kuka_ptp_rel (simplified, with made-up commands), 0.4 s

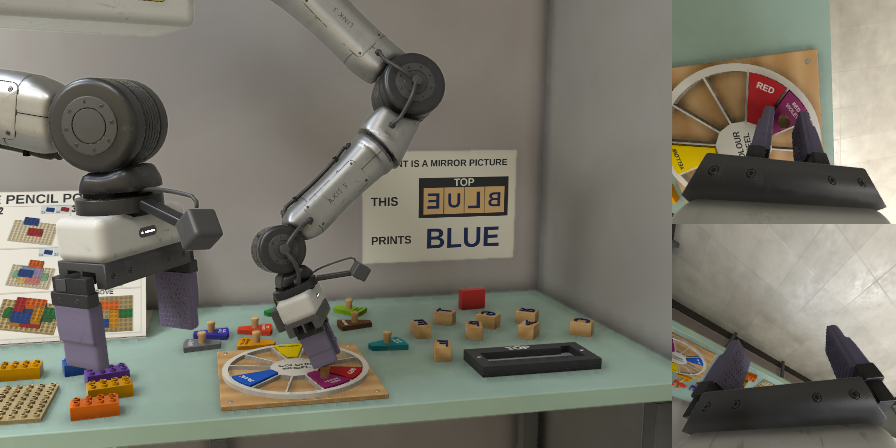R joints 50 21 -72 74 -125 78 22, 550 -104 233, 2 6 -100, 45 -89 -5, 94. L joints 37 40 -118 97 9 -70 -26, 241 275 55, 26 30 -92, 76 -64 0, 26. Torso joints 602. Base. Camera 1134 -282 413, -83 54 -15, 54 84 -1

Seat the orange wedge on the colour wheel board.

L: PTP_REL {A1 -4.75, A2 6.43, A3 -0.98, A4 8.35, A5 -6.65, A6 -4.46, A7 6.17}
L: GRIP(39.7)
